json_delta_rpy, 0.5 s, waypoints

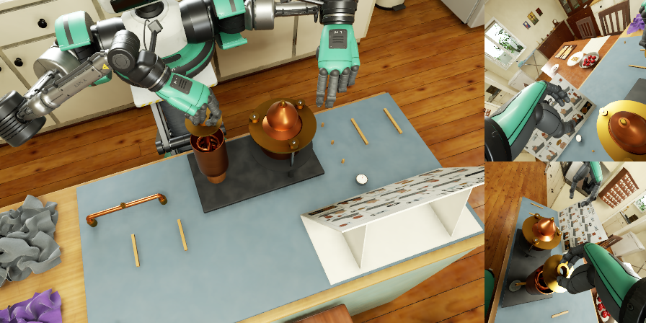R 409 39 294, 0 1 -100, 49 87 1, 21, tips 16 32 124, 24 70 125, 5 67 125, -10 43 56, -22 42 51. L 480 300 342, 14 -5 -99, -91 38 -14, 37, tips 16 -20 124, 24 -73 126, 6 -73 125, -9 -40 66, -21 -39 59. Base. Camera 930 13 929, -51 11 -85, 31 95 -7

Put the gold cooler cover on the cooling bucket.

{"right": {"position": {"x": -0.7, "y": -3.0, "z": -17.9}, "rotation": {"roll": -0.3, "pitch": 0.5, "yaw": 0.0}, "grip": 0.07, "thumb": {"thumb_x": 3.0, "thumb_y": 28.0, "thumb_z": -12.0}, "index": {"index_x": -2.2, "index_y": -16.5, "index_z": -4.7}, "middle": {"middle_x": 1.0, "middle_y": -11.0, "middle_z": -4.0}, "ring": {"ring_x": -0.1, "ring_y": 0.2, "ring_z": -0.3}, "little": {"little_x": 0.4, "little_y": 0.0, "little_z": 0.0}}, "left": {"position": {"x": -0.2, "y": 0.0, "z": 0.1}, "thumb": {"thumb_x": -0.3, "thumb_y": 0.4, "thumb_z": 0.0}, "middle": {"middle_x": 0.1, "middle_y": 0.0, "middle_z": 0.1}, "ring": {"ring_x": 0.0, "ring_y": 0.0, "ring_z": 0.1}, "little": {"little_x": 0.6, "little_y": -0.1, "little_z": -0.2}}}
